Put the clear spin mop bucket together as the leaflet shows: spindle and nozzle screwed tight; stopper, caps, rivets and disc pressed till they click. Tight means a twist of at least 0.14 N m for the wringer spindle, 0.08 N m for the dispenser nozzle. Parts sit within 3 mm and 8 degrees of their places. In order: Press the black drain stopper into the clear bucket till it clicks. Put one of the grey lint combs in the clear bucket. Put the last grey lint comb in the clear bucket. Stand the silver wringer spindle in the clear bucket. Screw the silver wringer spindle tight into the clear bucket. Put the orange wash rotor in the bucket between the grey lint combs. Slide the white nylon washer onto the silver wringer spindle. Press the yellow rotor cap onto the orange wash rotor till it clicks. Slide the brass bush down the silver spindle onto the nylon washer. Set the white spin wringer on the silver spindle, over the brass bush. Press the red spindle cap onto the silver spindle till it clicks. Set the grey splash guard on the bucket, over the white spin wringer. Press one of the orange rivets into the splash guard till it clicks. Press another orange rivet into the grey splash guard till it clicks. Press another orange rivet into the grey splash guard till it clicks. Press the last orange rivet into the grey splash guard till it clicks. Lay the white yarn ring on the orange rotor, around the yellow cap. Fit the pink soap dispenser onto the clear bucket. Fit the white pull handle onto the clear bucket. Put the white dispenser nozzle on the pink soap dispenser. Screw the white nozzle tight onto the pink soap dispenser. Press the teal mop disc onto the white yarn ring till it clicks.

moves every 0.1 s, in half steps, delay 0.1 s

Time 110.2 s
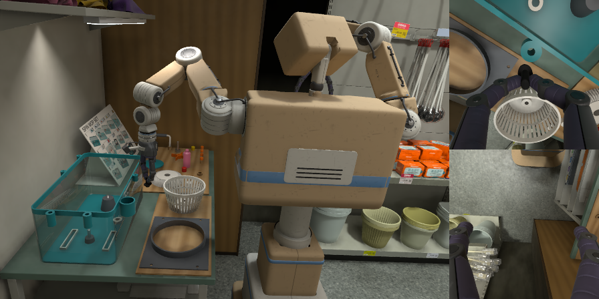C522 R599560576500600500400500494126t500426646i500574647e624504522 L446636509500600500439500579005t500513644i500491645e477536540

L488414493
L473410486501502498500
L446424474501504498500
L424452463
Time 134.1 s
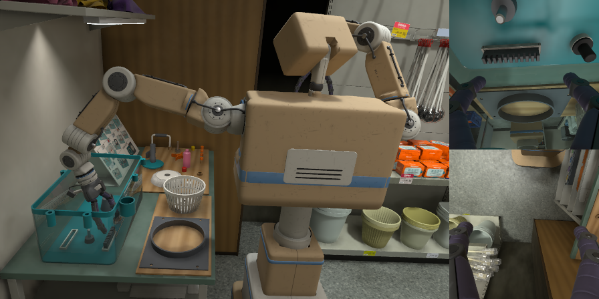C522 R599560577500600500400500494126t500426646i500574647e624504522 L422656477537593501498500600100t500559646i500442647e435547488

L502422579501508508500
L502420579501508508500
L503422578501508508500
L503422578502508510500e547442528
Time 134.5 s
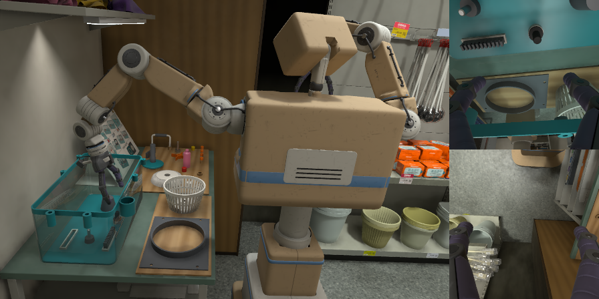C522 R599560577500600500400500494126t500426646i500574647e624504522 L421641494531595499504500600100t500559646i500442647e443531499

L503424575502508510500e545450521
L503430569501508508500e540460517
L503440559499506507500e534470515
L503458541502504504500e521482509
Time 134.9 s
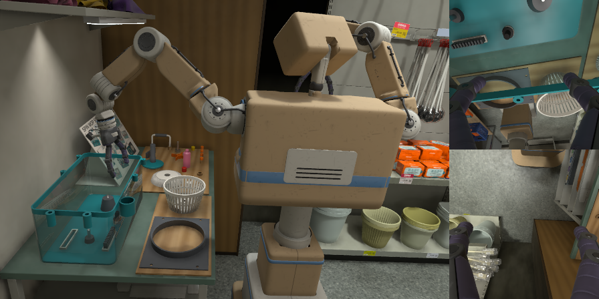C522 R599560576500600500400500494126t500426646i500574647e624504522 L421625511523597497510500599100t500559646i500442647e454520505

L500476518
L502492501
hold
hold
